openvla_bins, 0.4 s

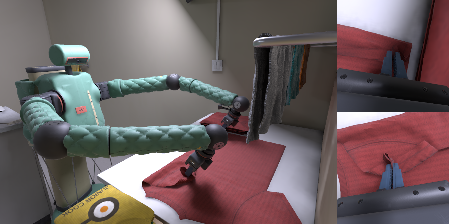R 84 243 753, -35 76 55, 63 -25 73, 4. L 324 116 1143, -35 76 56, 63 -25 73, 6. Base. Camera 1285, -4 -96 -29

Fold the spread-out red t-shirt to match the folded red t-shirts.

129 130 127 128 128 128 67 129 129 127 128 128 128 54 128 128 128
